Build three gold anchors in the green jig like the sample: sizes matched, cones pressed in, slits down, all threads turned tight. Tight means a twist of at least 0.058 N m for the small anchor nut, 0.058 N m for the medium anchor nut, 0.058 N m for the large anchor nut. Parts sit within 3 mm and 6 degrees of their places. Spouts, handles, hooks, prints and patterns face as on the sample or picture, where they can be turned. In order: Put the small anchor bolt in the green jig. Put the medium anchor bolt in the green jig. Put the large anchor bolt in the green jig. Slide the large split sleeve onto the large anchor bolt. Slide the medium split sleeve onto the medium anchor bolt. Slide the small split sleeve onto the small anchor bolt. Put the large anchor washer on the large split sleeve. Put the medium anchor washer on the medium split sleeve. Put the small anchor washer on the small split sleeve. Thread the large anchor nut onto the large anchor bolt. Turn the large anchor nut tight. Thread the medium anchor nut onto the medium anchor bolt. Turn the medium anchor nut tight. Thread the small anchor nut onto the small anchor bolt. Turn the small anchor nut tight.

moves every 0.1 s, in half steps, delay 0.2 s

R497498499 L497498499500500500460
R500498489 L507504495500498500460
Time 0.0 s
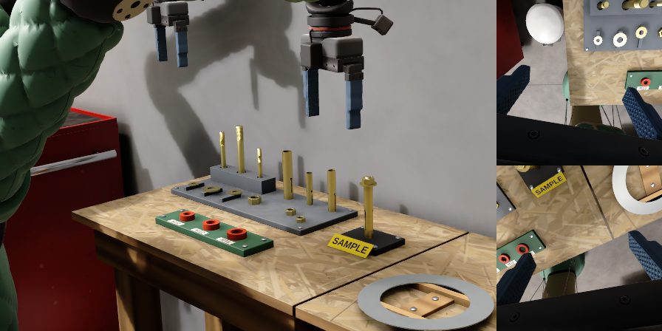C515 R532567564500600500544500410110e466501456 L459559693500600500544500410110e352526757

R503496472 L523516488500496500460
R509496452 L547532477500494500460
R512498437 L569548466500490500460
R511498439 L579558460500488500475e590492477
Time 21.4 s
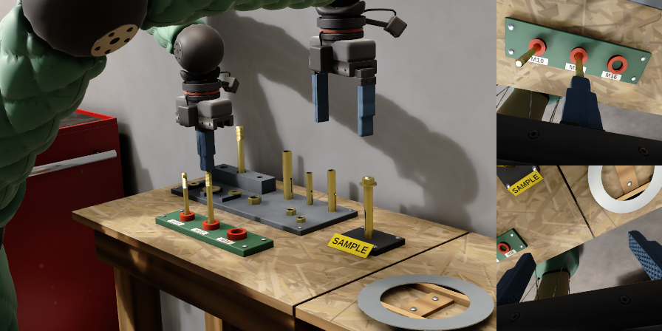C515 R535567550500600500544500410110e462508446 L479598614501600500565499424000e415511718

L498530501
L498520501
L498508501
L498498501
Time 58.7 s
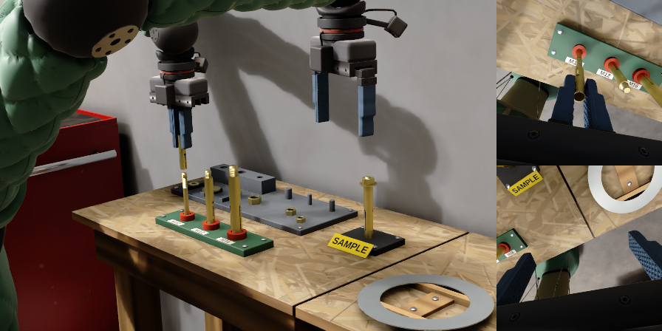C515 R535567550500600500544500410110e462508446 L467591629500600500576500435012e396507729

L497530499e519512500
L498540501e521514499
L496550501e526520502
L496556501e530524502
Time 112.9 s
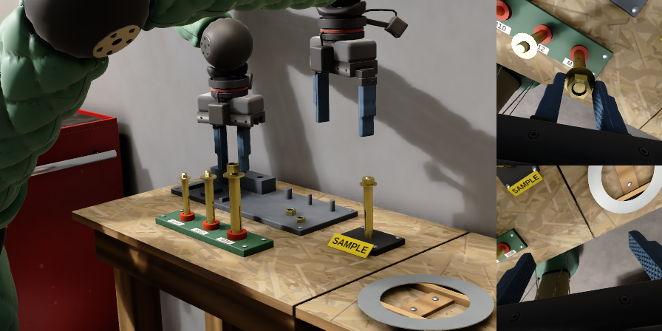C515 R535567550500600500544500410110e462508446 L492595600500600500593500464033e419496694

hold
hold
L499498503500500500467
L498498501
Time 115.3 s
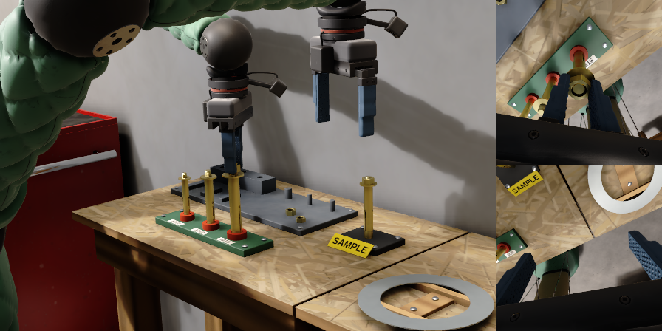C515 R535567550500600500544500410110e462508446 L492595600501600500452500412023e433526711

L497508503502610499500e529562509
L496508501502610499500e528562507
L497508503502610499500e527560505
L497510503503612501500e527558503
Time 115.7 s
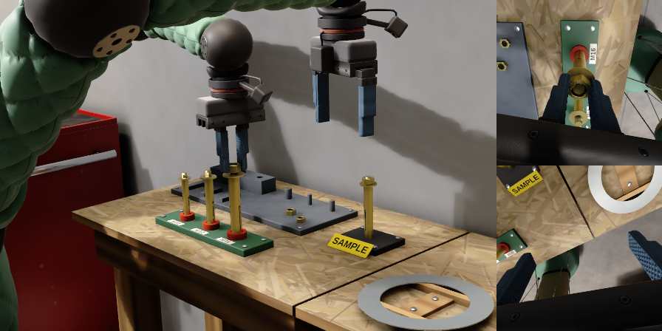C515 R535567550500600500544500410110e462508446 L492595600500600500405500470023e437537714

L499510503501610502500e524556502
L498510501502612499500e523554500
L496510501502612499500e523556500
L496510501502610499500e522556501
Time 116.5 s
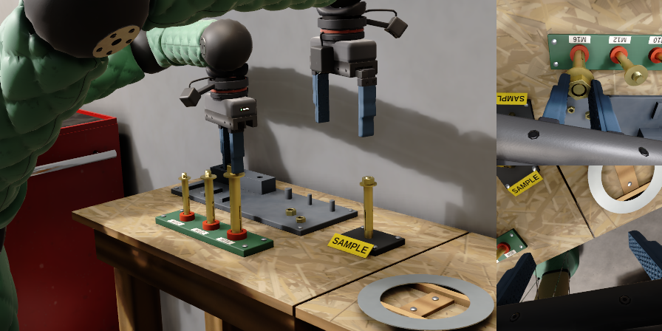C515 R535567550500600500544500410110e462508446 L492595600500600500471500596023e444555716

L496510501502604499500e516546497
L497510503502568499500
L499510503500526500500
hold
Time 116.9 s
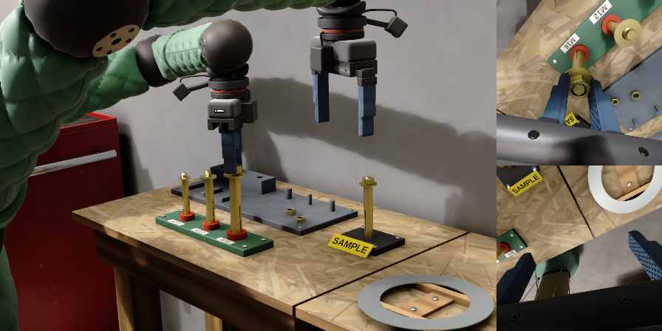C515 R535567550500600500544500410110e462508446 L492595600500600500542500591023e446561715

hold
L496504501
L496500501502500499510
hold
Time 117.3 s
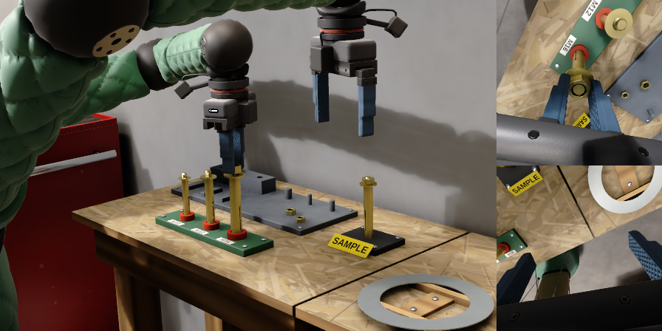C515 R535567550500600500544500410110e462508446 L492595600500600500547500588023e446561715

hold
hold
L496496501500494500500
L498494501500456500500
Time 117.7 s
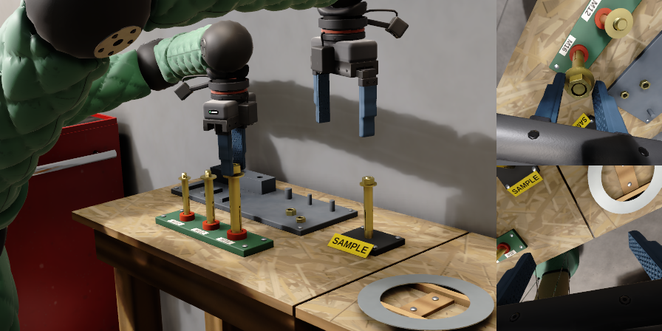C515 R535567550500600500544500410110e462508446 L492595600500600500547499588033e446561715

L498494501500414500500e496478499
L498496501500394500500
L497496503499386498500e489464500
L496498501499386498500
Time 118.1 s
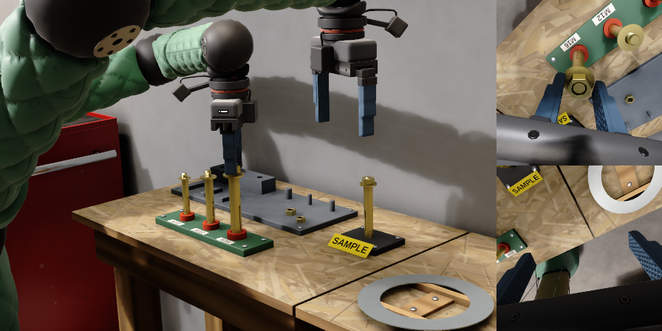C515 R535567550500600500544500410110e462508446 L492595600500600501499499600033e445557715

L496496501500388500500e489464498
L498498501498388501500
L498496501500390500500e489462493
L498496501500386500500
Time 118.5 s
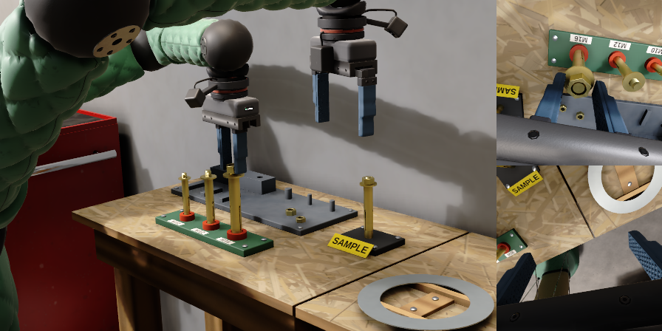C515 R535567550500600500544500410110e462508446 L492595600500600500427500568033e442548715

L496496499499388498500e487456492
L496498501499390498500
L496496501500388500500e487456488
L498498501500388500500
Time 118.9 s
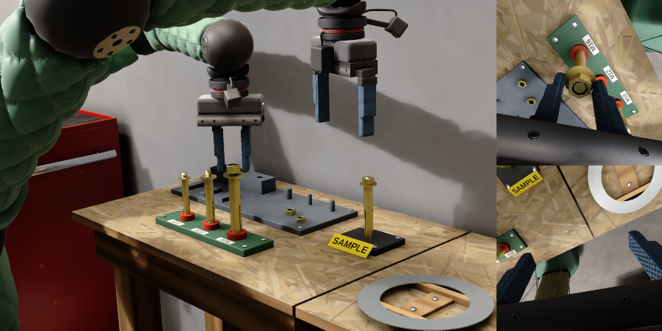C515 R535567550500600500544500410110e462508446 L492595600501600500400501494033e438538714

L498498501500388500500e486454484
L496498501500388500500
L496496501499388498500e485452480
L496496501499386498500
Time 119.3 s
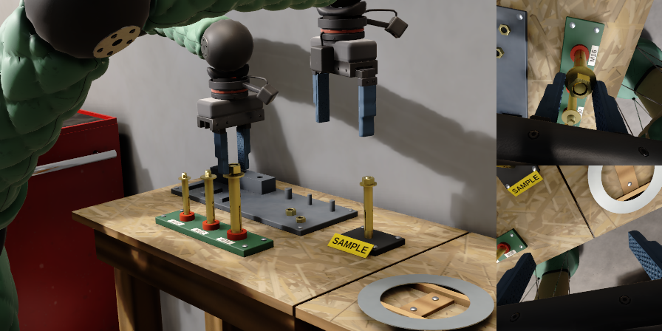C515 R535567550500600500544500410110e462508446 L492595600500600501434500425033e434527712

L496496501500386500500e483448474
L498498501498388501500
L498496501499388498500e480446467
L498498501499390498500
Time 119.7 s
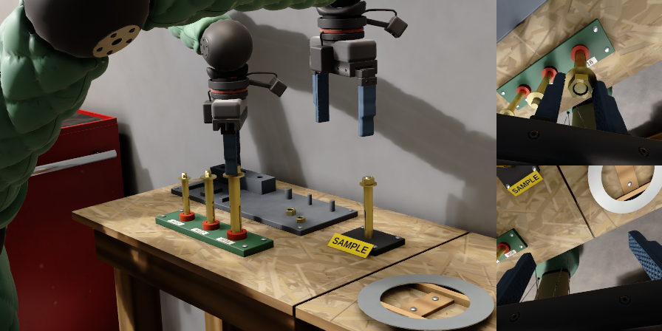C515 R535567550500600500544500410110e462508446 L492595600500600500510500401033e429516707

L496496501500390500500e480444460
L496496501500386500500
L496496501500386500500e476440449
L496498501499388498500
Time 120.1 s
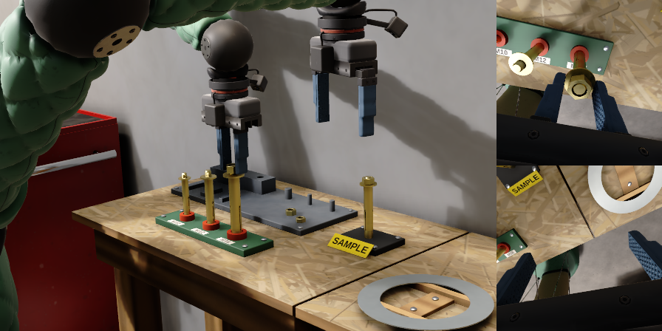C515 R535567550500600500544500410110e462508446 L492595600500600501578500438033e423503700

L498496501499396498500e477448447
L498496501500432500500
L498496501500472500500
hold
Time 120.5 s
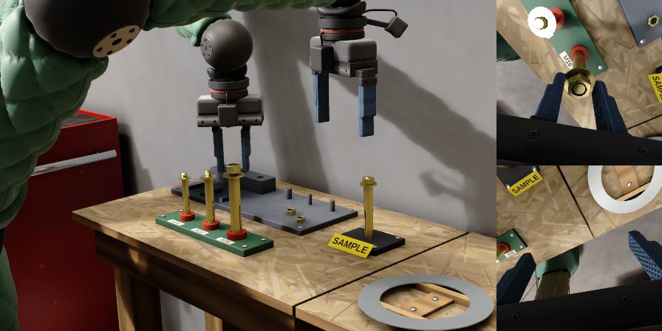C515 R535567550500600500544500410110e462508446 L492595600500600500600500501033e416491690

L497498503499500498467
hold
hold
hold
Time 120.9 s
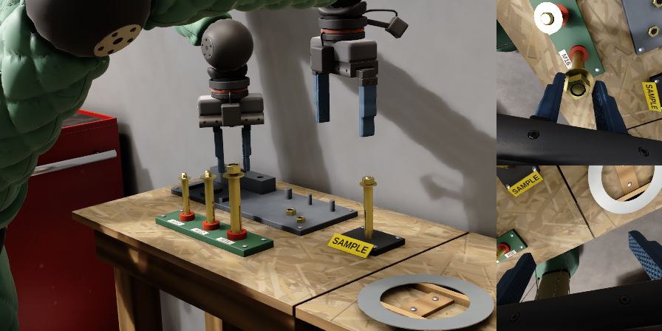C515 R535567550500600500544500410110e462508446 L492595600501600500600499504023e416491690

L497498499500504500500
L498502501501516502500
L496506501501534502500
L496508501498566501500e536550532
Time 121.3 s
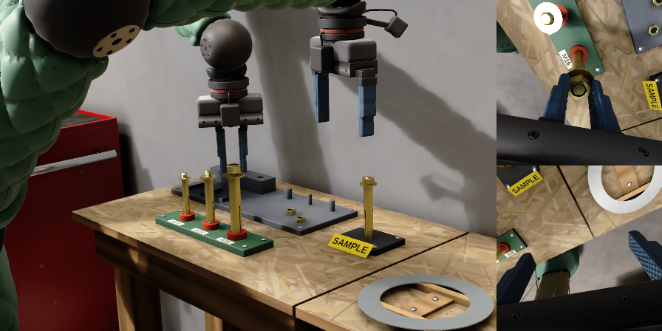C515 R535567550500600500544500410110e462508446 L492595600500600501600500499023e417492690

L496508501498592501500e542564542
L496508501501608502500e548576547
L496508501501608502500e548576541
L496508501501612502500e545576537
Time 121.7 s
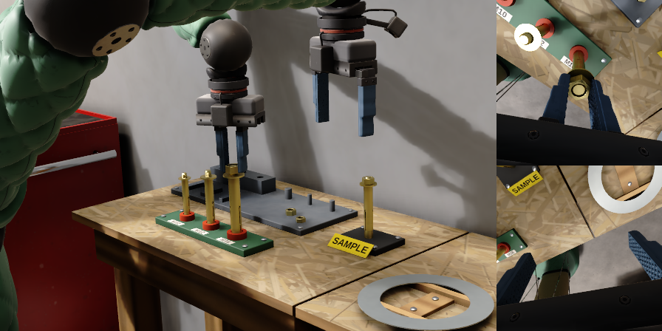C515 R535567550500600500544500410110e462508446 L492595600501600500583499445023e422501699

L496508501501610502500e543574534
L496508501501612502500e542574530
L496508501501610502500e541574526
L494508502501612502500e538572523
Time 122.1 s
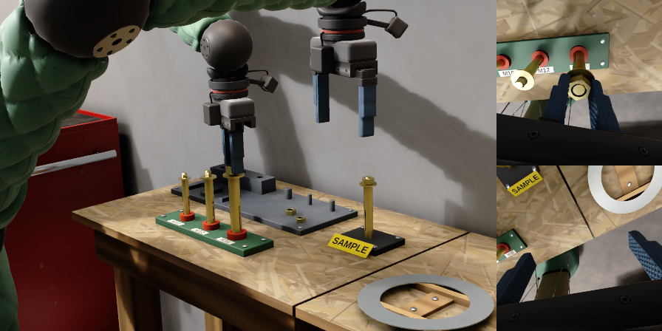C515 R535567550500600500544500410110e462508446 L492595600501600500520500402023e428514706

L494508502502612499500e536570519
L494508502502610499500e533566516
L497508503503612501500e534568513
L497508503503610501500e531564510
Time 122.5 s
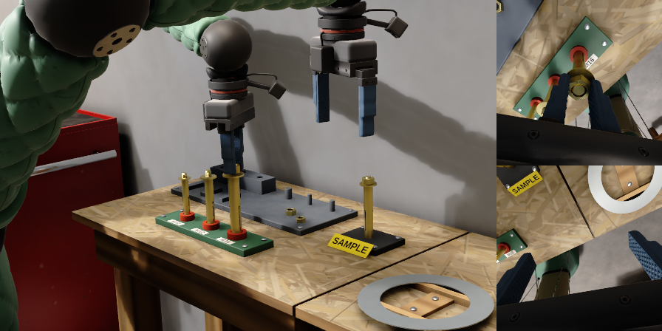C515 R535567550500600500544500410110e462508446 L492595600501600500445500417023e433526712

L497508503503612501500e530564508
L497508503502612499500e528562507
L497508503502612499500e527558503
L497508503502612499500e526558502
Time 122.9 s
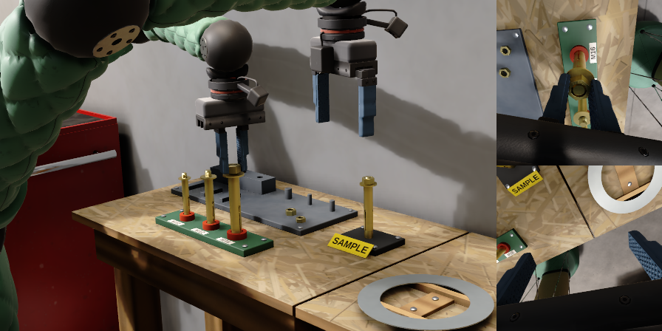C515 R535567550500600500544500410110e462508446 L492595600500600500402500479023e438537714

L498508501502610499500e524556502
L498508501503610501500e525556500
L499508503503610501500e523556500
L497508503500610500500e520554502
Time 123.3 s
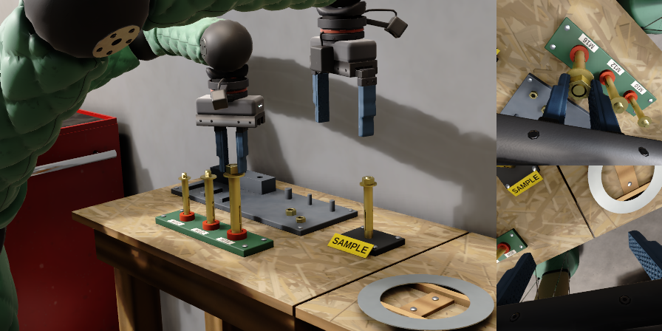C515 R535567550500600500544500410110e462508446 L492595600500600500417500555023e441546715

L497510503500612500500e519552500
L496510501500612500500e518550498
L496510501502612499500e520552495
L498510501502610499500e518550496
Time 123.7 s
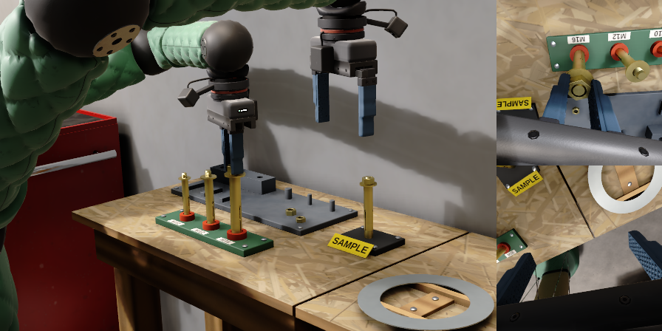C515 R535567550500600500544500410110e462508446 L492595600500600500480500598023e444555716

L499510503501602502500e516546497
L499510503501566502500
L497508503500526500500
hold
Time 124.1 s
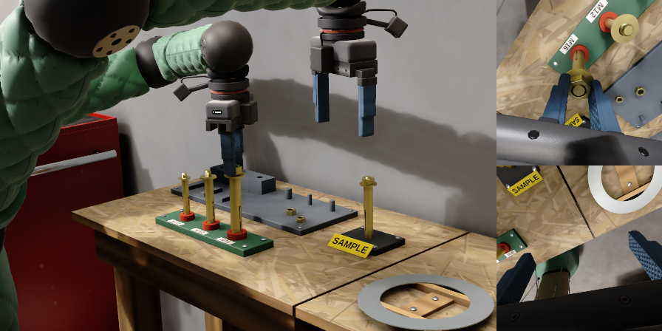C515 R535567550500600500544500410110e462508446 L492595600500600500544500590023e446561716

hold
L498504501
L498502501503500501510
L496500501
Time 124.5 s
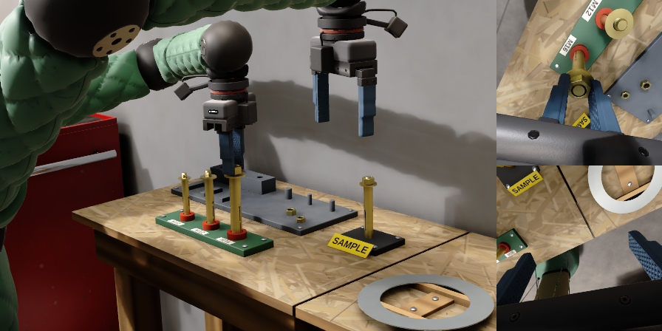C515 R535567550500600500544500410110e462508446 L492595600500600500547500588023e446561716

hold
hold
L496496501499494498500
L498496501499456498500
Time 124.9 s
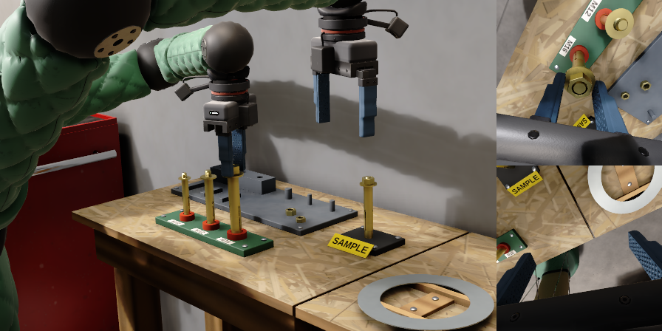C515 R535567550500600500544500410110e462508446 L492596600500600501547500588033e446561715

L498494501500414500500e497480497
L498494501500392500500e491466499
L496494501500390500500
L496496501499386498500e489466500
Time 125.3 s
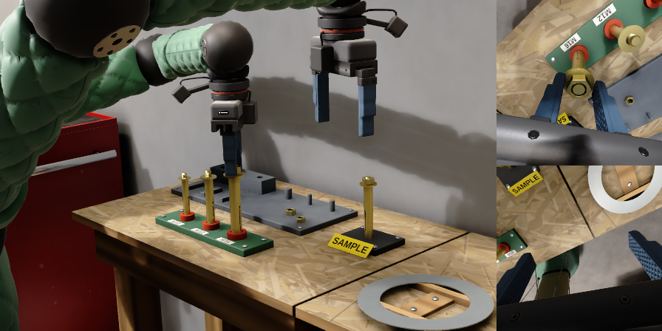C515 R535567550500600500544500410110e462508446 L492595600500600500499500600033e445556715

L499498503499386498500
L498498501500388500500e490462495
L496498501498386501500
L496496501500388500500e489458491
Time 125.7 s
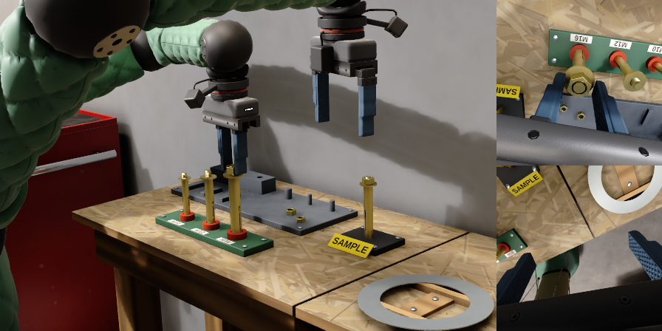C515 R535567550500600500544500410110e462508446 L492596600500600500427500568033e442548715

L496496501500388500500
L497496499500388500500e489458487
L498498501499388498500
L498496501499388498500e487454486
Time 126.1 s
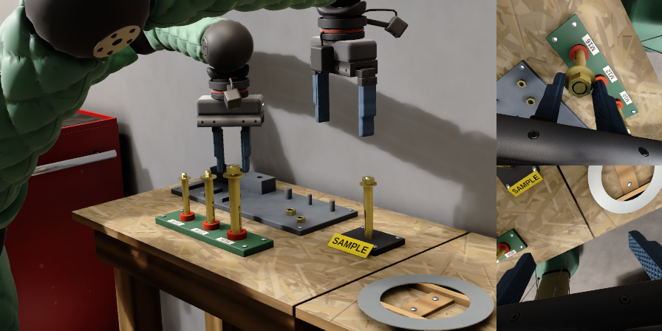C515 R535567550500600500544500410110e462508446 L492595600500600500400500495033e438538714

L496496501500386500500
L496496501500388500500e487454481
L498498501500390500500e485454480
L498496501499388498500
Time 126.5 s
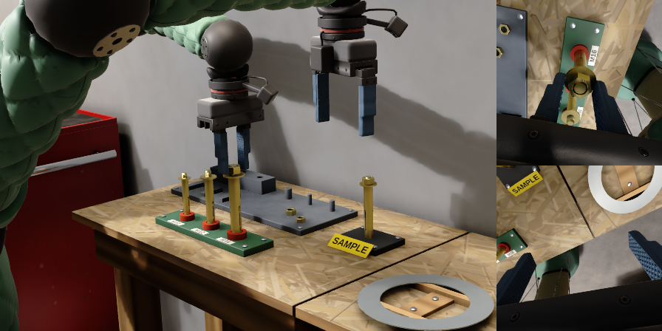C515 R535567550500600500544500410110e462508446 L492595600500600501435501424033e434527712

L496498501499388498500e483452476
L496498501500388500500e482448472
L496496501498388501500
L498496501499386498500e481446464
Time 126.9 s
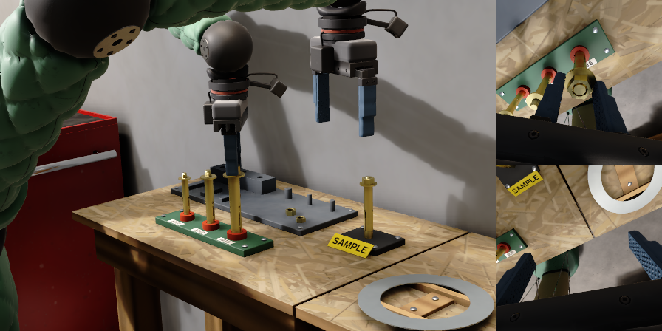C515 R535567550500600500544500410110e462508446 L492595600500600501509501400033e429515707

L498496501499386498500e479442459
L496496499500388500500
L496498501500388500500e477446453
L496498501499388498500
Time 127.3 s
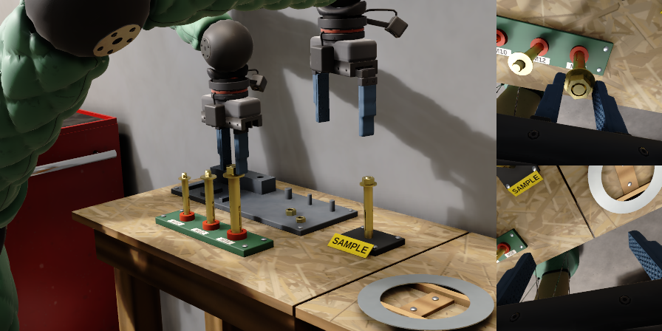C515 R535567550500600500544500410110e462508446 L492595600500600500578500438033e423503700

L498496501499396498500e477448445
L496496501500430500500
hold
L499498503500496500500
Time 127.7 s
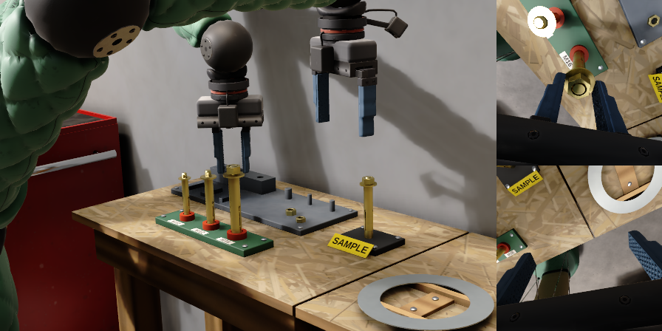C515 R535567550500600500544500410110e462508446 L492595600500600500600500502033e416491690

L499498503499500498467
hold
hold
hold
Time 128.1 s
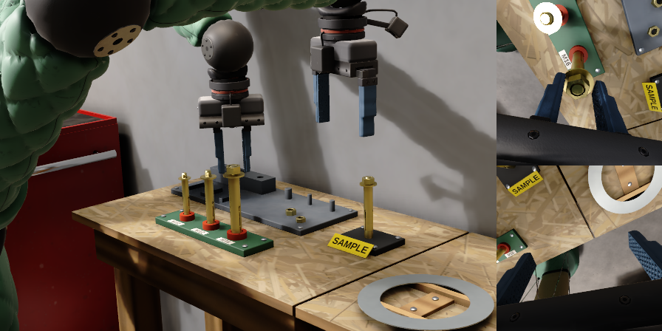C515 R535567550500600500544500410110e462508446 L492595600501600500600499504030e416491690

hold
hold
L496498501498504501500
L496502501498516501500
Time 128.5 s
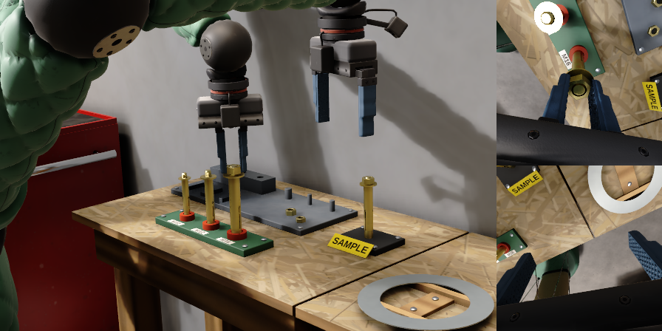C515 R535567550500600500544500410110e462508446 L492595600501600501600499504023e416491690

L496506501501534502500
L498508501501566502500e540548529
L498508501501592502500e545564539
L498508501499606503500e545572546
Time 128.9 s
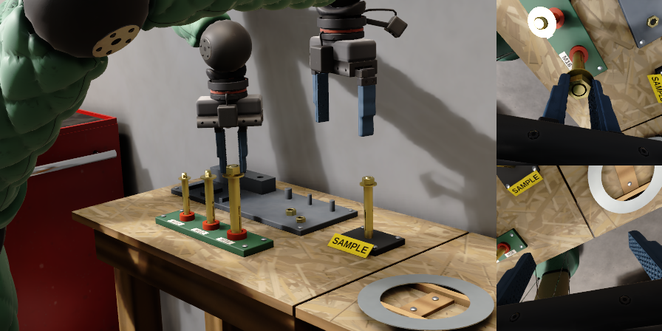C515 R535567550500600500544500410110e462508446 L492595600501600501598499479023e419495693

L496508501499608503500e545576544
L496508501500608500500e545576539
L496508501500608500500e542574536
L496508501501610502500e542574530
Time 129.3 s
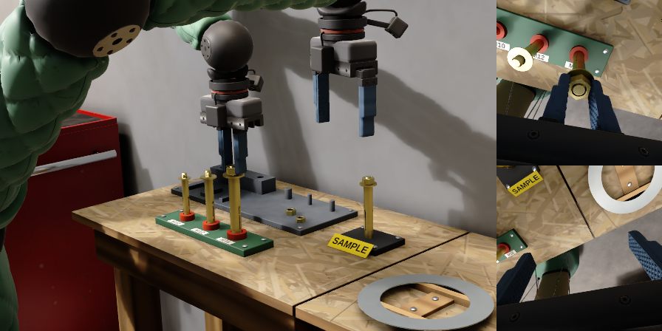C515 R535567550500600500544500410110e462508446 L492595600501600500557500418023e425507703

L496508501501610502500e540572524
L496508501501610502500e538572523
L496508501501610502500e536570519
L496508501501612502500e534568518
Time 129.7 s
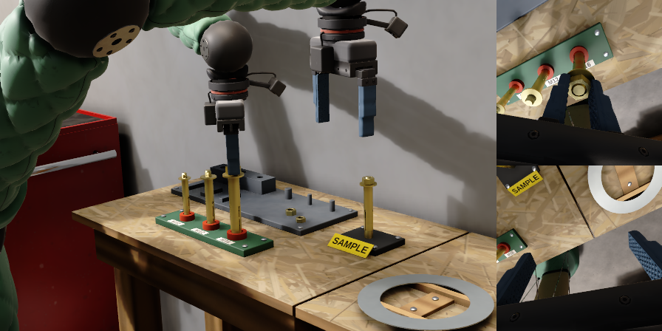C515 R535567550500600500544500410110e462508446 L492596600501600500483500401023e431520709

L496508501501610502500e532566514
L496508501502608499500e532564512
L496508501502608499500e529564511
L497508503502610499500e528562507
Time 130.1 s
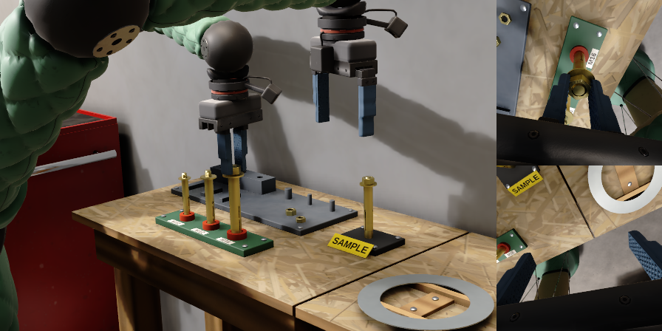C515 R535567550500600500544500410110e462508446 L492596600500600500419500442023e435531713

L497508503501610502500e525558506
L499508503500610500500e527558503
L498508501502608499500e526556502
L496508501502610499500e525558500
